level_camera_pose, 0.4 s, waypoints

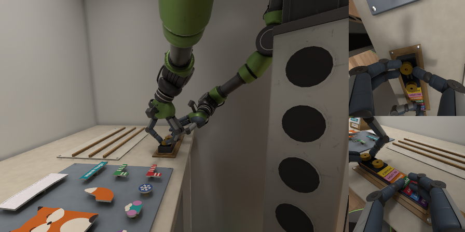R -4 185 698, -85 42 -31, -41 -17 90, 6, tips 0 -13 146, 12 11 147, -12 11 146. L -36 187 560, 6 100 -3, -88 7 47, 21, tips 0 19 128, 12 -18 130, -12 -20 131. Base. Camera 218, -1 17 99, 100 3 0
R499546424415542469459483590006t500500500i500500500m500500500 L491547390506600497412507547021t500500500i500500500m500500500 B500500500

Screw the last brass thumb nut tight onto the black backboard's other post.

R499547424415542469459484590005i500499499m500497499 L491547390505600501401505490016t500498500i500504500m500505499
